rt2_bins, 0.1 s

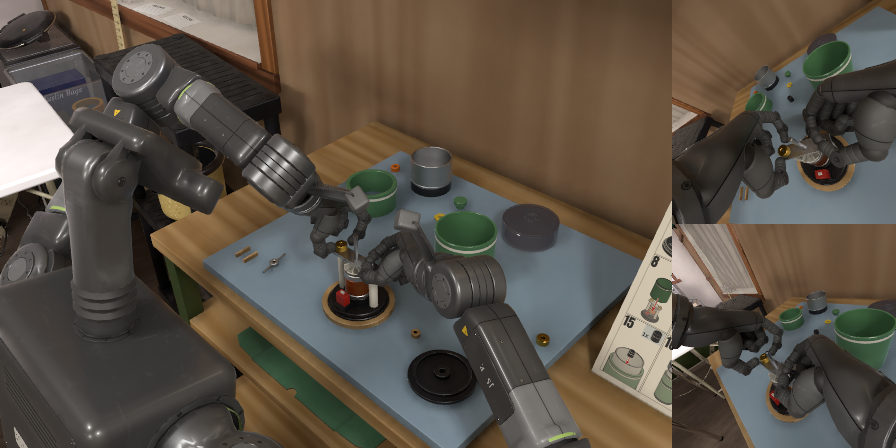R 432 -19 105, -37 73 -57, 89 46 1, 0, tips 19 40 105, 19 53 105, 7 44 65, -10 42 59, -22 40 53. L 436 35 109, 0 0 -100, -95 -30 0, 6, tips 9 -33 106, 27 -64 108, 7 -44 70, -10 -41 63, -21 -40 56. Base. Camera -84 -587 745, 52 62 -59, 74 -67 -6

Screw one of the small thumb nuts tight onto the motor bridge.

0 128 128 128 128 128 128 254 128 128 128 128 128 128 128 128 128 128 128 128 128 128 128 128 128 128 128 128 128 230 129 128 128 126 129 128 128 128 128 128 128 128 128 128 128 128 128 128
